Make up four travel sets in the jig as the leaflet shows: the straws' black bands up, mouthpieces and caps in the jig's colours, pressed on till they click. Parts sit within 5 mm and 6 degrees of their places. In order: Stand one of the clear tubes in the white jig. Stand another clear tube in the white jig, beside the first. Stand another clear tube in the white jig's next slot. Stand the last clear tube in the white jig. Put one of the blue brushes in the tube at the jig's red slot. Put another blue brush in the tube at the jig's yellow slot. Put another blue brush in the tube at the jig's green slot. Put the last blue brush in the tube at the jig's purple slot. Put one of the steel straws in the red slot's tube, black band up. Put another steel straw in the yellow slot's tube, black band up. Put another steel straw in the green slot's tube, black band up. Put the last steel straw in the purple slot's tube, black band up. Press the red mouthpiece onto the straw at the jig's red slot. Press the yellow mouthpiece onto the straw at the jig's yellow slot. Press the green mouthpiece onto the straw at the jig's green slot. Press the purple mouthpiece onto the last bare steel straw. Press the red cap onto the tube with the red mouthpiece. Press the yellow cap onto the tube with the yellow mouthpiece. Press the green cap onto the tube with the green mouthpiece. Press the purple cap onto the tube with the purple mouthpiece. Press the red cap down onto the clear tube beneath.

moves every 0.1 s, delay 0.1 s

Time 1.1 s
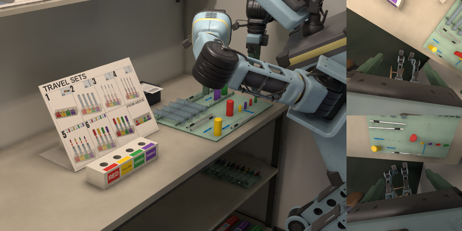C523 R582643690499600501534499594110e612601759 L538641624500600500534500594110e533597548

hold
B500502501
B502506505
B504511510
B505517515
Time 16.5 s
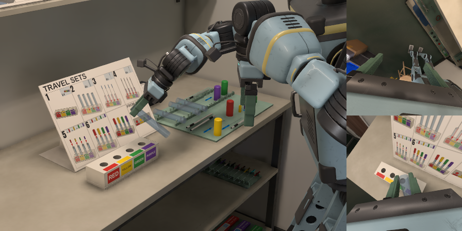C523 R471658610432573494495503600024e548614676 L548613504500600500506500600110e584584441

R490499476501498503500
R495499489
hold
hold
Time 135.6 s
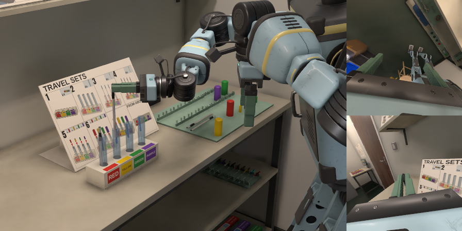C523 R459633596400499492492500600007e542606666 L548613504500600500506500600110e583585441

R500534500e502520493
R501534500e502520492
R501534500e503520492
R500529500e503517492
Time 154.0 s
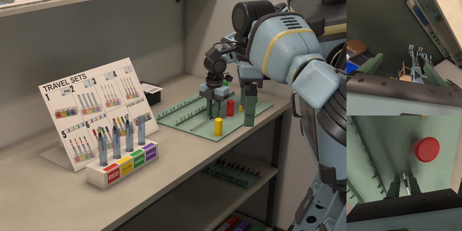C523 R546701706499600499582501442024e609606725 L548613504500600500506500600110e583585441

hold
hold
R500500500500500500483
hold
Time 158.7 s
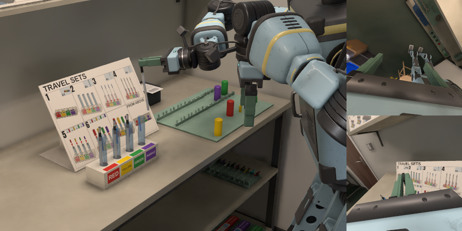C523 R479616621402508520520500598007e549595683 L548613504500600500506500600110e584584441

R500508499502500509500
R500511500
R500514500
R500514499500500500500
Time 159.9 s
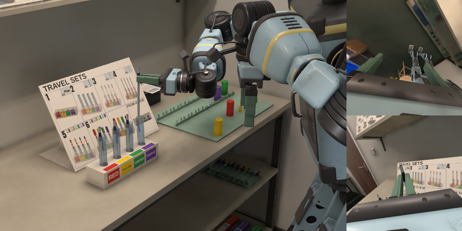C523 R477631620402499520520500598008e547606679 L548613504500600500506500600110e583585441

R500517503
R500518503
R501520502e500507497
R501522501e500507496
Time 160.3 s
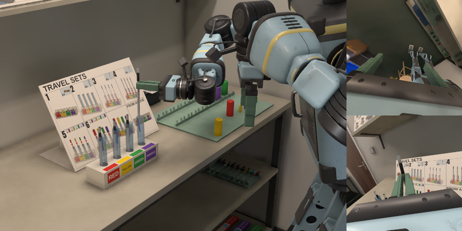C523 R477637620402499520520500598007e547609678 L548613504500600500506500600110e583585441

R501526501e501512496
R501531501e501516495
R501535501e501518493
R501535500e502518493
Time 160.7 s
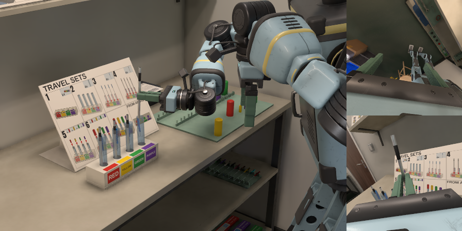C523 R477648620402498520520500598008e548615676 L548613504500600500506500600110e583585441

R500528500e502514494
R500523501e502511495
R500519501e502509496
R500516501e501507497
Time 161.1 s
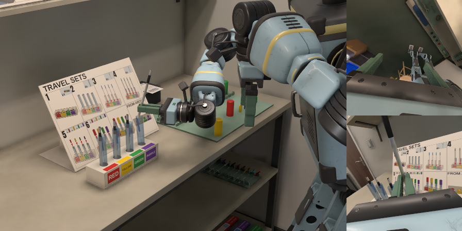C523 R477657620402498520520500598008e549620674 L548613504500600500506500600110e584584441

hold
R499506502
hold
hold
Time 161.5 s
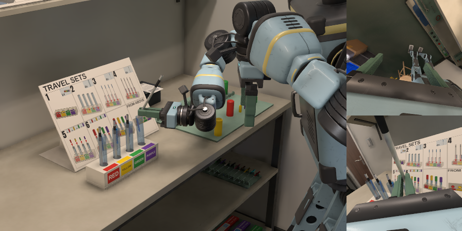C523 R478659620402499519519500598007e549621673 L548613504500600500506500600110e584585441

hold
R499501502
R500498502
R500495501
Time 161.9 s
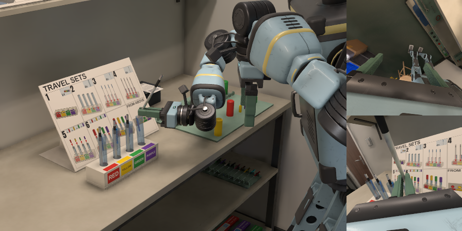C523 R478658620402500519519500598007e549620674 L548613504500600500506500600110e583585441

R500491501
R501488500
R502485500
R502485500
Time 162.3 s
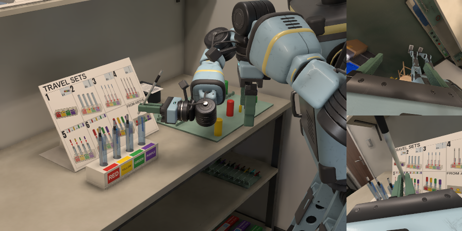C523 R478653620402500520520500598007e549618676 L548613504500600500506500600110e584585441

R502487499e498491502
R501493500
hold
R500500500
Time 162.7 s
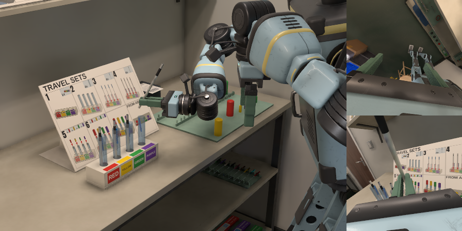C523 R479650620402500520520500598007e548615676 L548613504500600500506500600110e583585441

hold
hold
R505500508499500498500
R510499517497499494500
R515501527493497489500e516486536
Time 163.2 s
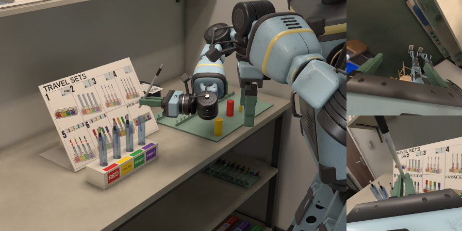C523 R480649623402503520520501598007e550614681 L548613504500600500506500600110e583585441

R519504536490497485500e525481547
R522508543488497480500e535478554
R524511545486497476500e544476555
R525513544484497473500e548475550
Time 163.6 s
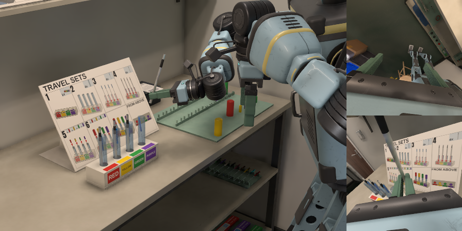C523 R489652639406531512517512598007e565605703 L548613504500600500506500600110e584584441

R524514541484498473500e548476541
R524515537486499473500e543479531
R522513534487500474500e537481522
R521515531488501474500
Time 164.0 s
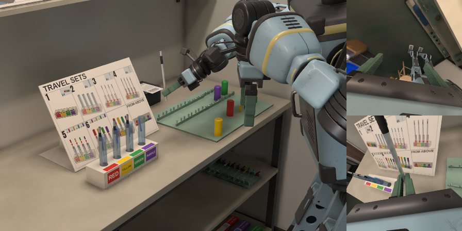C523 R500658657426567499522526594007e584595718 L548613504500600500506500600110e583585441

R520513530489502475500
R521514531490503474500
R522515531491503473500e513501505
R524517532491503472500e507504503
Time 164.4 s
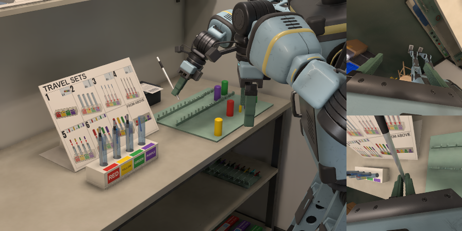C523 R509664670456589488537531588007e593593722 L548613504500600500506500600110e584584441

R526519534491503471500e500502500
R527520536492503470500
R528521538493503469500
R530526538495503469500
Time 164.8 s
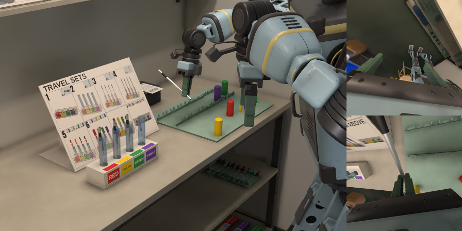C523 R520672686496597476553522582007e591595721 L548613504500600500506500600110e584584441

R527527536496503472500
R523529532497502477500
R516531522499501484500
R509530512500500491500
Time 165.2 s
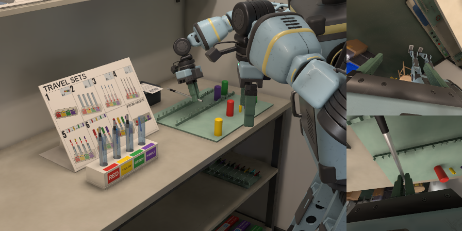C523 R531684701532590469561505579007e581602716 L548613504500600500506500600110e584584441

R504528505e487513491
R501524502501500499500
R500517500
R499511500
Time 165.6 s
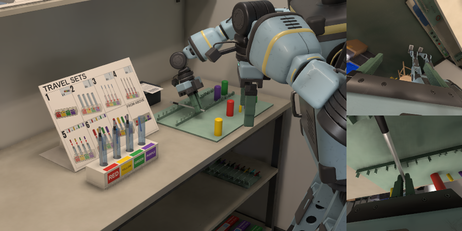C523 R532696703537588470561501579007e576608712 L548613504500600500506500600110e583585441

R500508500
R500506500500500500515
hold
R500501500
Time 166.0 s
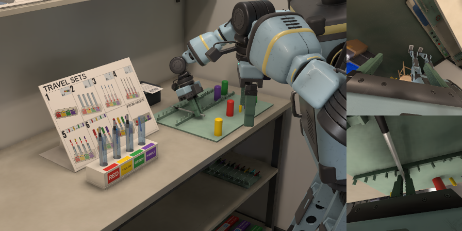C523 R532699703537588470561501579022e576609712 L548613504500600500506500600110e584585441

hold
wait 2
R500493500
R500484500
R498478501500500501500
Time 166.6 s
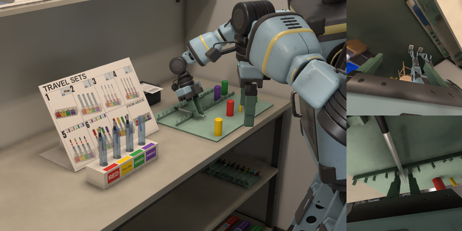C523 R532697703537588470561501579022e577607713 L548613504500600500506500600110e583585441

R495476504501500502500
R485481511505500506500
R475487519509500511508e500487502
R469492523512500515500
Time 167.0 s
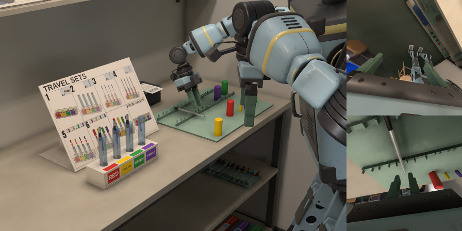C523 R527688707531592475561502579024e579602715 L548613504500600500506500600110e584585441

R468494524514500518500
R470495523513500517500
R474497521510500514500
R480500515507500510500
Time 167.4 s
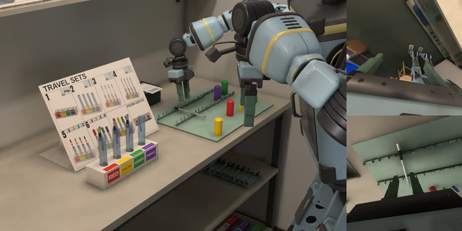C523 R514685717507599493561502579030e580599716 L548613504500600500506500600110e584585441

R486502511505500507500
R493502506
R498501502501500501500
hold
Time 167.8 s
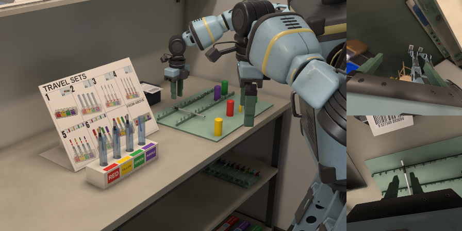C523 R509686721499600499561502579030e580599716 L548613504500600500506500600110e583585441

hold
hold
R497506503500500500494
R494513505
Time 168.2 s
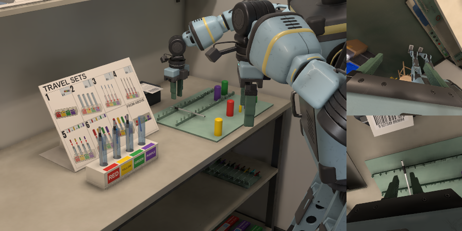C523 R508687722498600499561502579025e579600715 L548613504500600500506500600110e584585441

R491518506
R490519507
R493518505
R497516503e490508491
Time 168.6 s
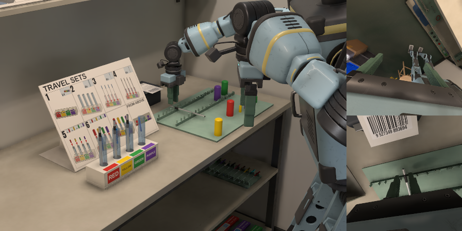C523 R505695724499600499561502579024e573606711 L548613504500600500506500600110e583585441

R499514501
R499511500
R500507500
R500502500
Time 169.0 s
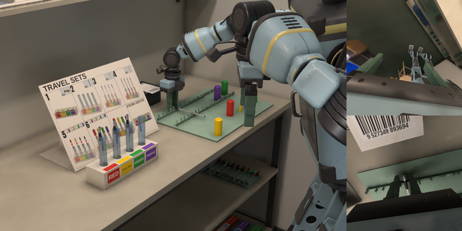C523 R504699725498600499561502579024e571609708 L548613504500600500506500600110e584584441

hold
R500500500500500500482
R500500500
hold
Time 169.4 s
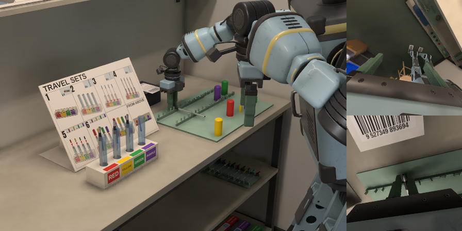C523 R504699725498600499561502579007e571609708 L548613504500600500506500600110e584584441

hold
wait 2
R500492500
R500483498
R501479488500498501500
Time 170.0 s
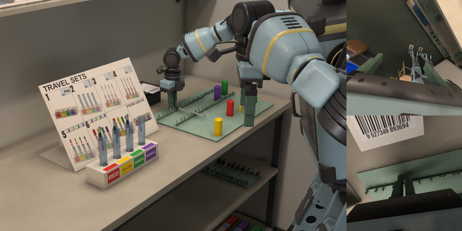C523 R504697724498600499561502579007e572606710 L548613504500600500506500600110e584584441

R502478476500496502500
R500476461499493504500
R499475451499491507500e514480511
R498475447499489510500
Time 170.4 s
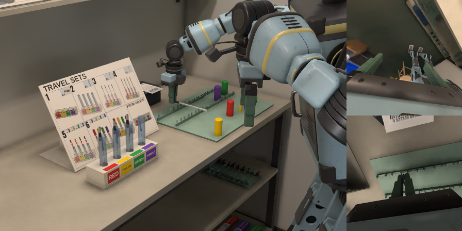C523 R505687711493600498554505584007e579598715 L548613504500600500506500600110e584585441

R496474446498487511500
R494473445499486512500
R492474445500485513500e502490501
R491474446500485514500e498490499
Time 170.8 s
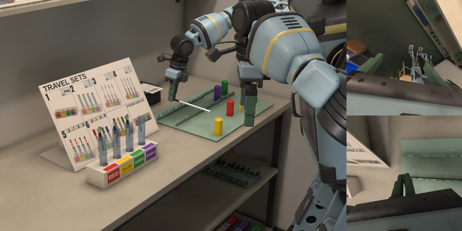C523 R503675687476597495534513593007e582593717 L548613504500600500506500600110e584585441

R489472446501485515500e495492497
R488472448502485515500e492493495
R487470448502485516500e488492492
R485470449503486515500
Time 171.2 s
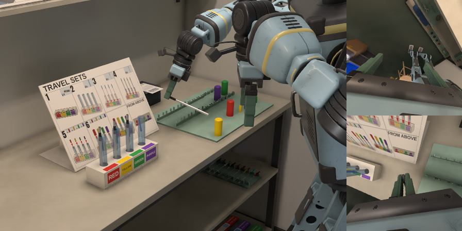C523 R498663664456589490508516598007e578589715 L548613504500600500506500600110e584584441

R484469450504488515500
R483466451504489514500
R482465454505489513500e476488480
R481464458505491512500e477485479
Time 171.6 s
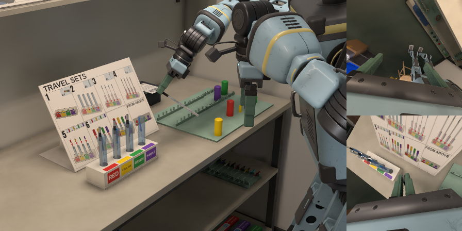C523 R491648641440579485487509599007e568585707 L548613504500600500506500600110e584584441

R482466463504493510500e480486479
R486471473502495507500e486488484
R491480484501497504500
R496491494
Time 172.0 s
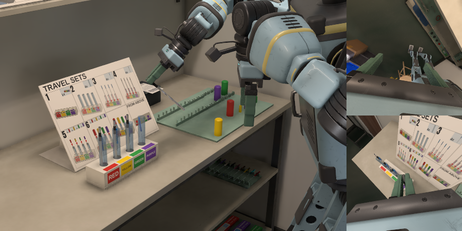C523 R485634627432571483477501597007e562580700 L548613504500600500506500600110e583585441

R498495499
hold
R500500500
hold
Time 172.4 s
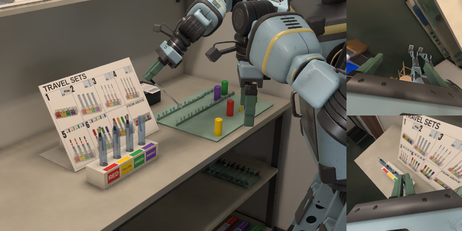C523 R484633626431570483476500597007e562580700 L548613504500600500506500600110e583585441

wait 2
R499497499499500503500
R497492497499500507500
R496487495497500512500
R494484494496501517500
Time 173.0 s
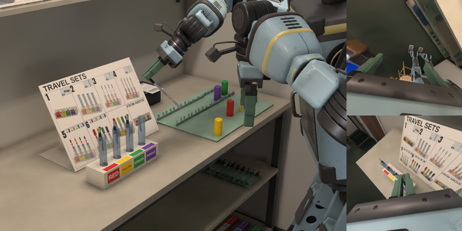C523 R483630625426565482476500597007e562582701 L548613504500600500506500600110e584585441

R493481492495501523500
R493478491494500527500e501524504
R493477492493500528500e501526503
R494478493493500527500e500528501
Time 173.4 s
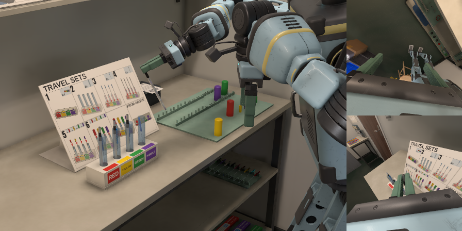C523 R480621622408533478477500597007e563591702 L548613504500600500506500600110e584585441

R496484495495500523500
R498493496496500517500
R499503498497500511500
R500511500499500506500
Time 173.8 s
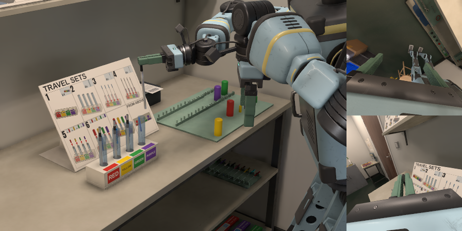C523 R479616620403503477477500597007e562602702 L548613504500600500506500600110e584585441

R500512500
R500510500
R500507500
hold
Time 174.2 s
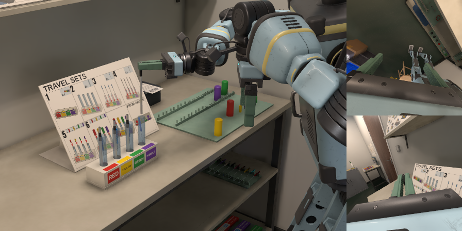C523 R479621620403500477477499597007e563605701 L548613504500600500506500600110e584585441

hold
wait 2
R501500500
R502501500
R502505500
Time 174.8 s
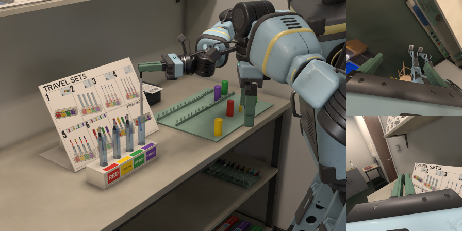C523 R479621620403500477477499597007e563605701 L548613504500600500506500600110e584585441

R501508499
R499510498e498502497
R497510497
R497511497
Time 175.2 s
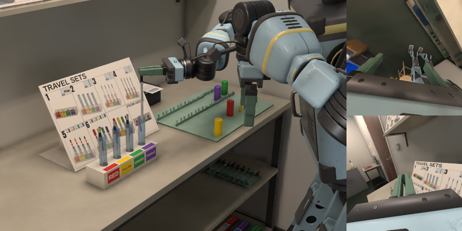C523 R479625619403499477477499597007e562607700 L548613504500600500506500600110e584584441

R497513498
R497512500
R497512501
R498513502
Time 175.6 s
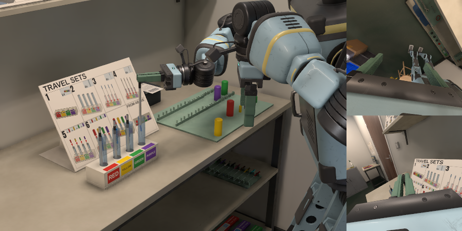C523 R477631619403500477477499597007e562611699 L548613504500600500506500600110e584584441

R498513502
R500512502e500504500
R501513502e500503500
R501515502
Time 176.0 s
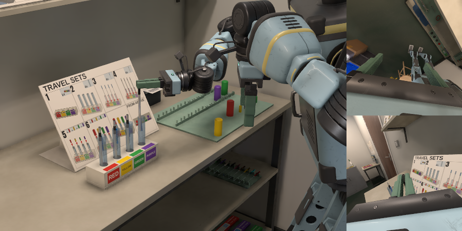C523 R477637620403500477477499597007e562613698 L548613504500600500506500600110e583585441

R501517501
R501522500
R501526500
R501528500e500513494
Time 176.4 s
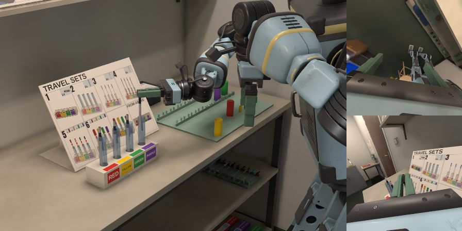C523 R477646620403500477477499597007e563619697 L548613504500600500506500600110e584585441

R500528500e499512493
R500523500e500511494
R501518500
R500513500
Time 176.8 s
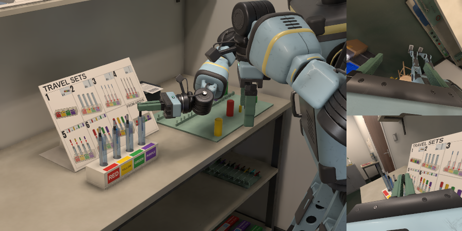C523 R477656620403500477477499597007e563624694 L548613504500600500506500600110e584585441

R500510500
R500505500
hold
hold
